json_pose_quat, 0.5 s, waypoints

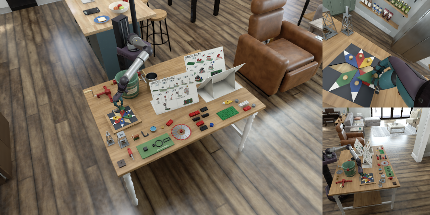R 432 -559 102, 17 4 -98, -35 -93 -10, 6, tips 15 36 125, 24 58 125, 7 56 126, -10 40 63, -21 39 57. Base. Camera 1702 -1330 1556, -49 49 -72, 75 66 -5
{"arm": {"position": [0.432, -0.559, 0.102], "rotation": [0.037, -0.980, 0.179, -0.081], "gripper": 0.006, "thumb": [0.015, 0.036, 0.125], "index": [0.024, 0.058, 0.125], "middle": [0.007, 0.056, 0.126], "ring": [-0.010, 0.040, 0.063], "little": [-0.021, 0.039, 0.057]}, "base": [0.000, 0.000, 0.000]}

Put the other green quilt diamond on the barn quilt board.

{"arm": {"position": [0.429, -0.599, 0.072], "rotation": [0.027, -0.963, 0.254, -0.083], "gripper": 0.000, "thumb": [0.015, 0.040, 0.123], "index": [0.024, 0.057, 0.126], "middle": [0.007, 0.053, 0.125], "ring": [-0.010, 0.041, 0.063]}}
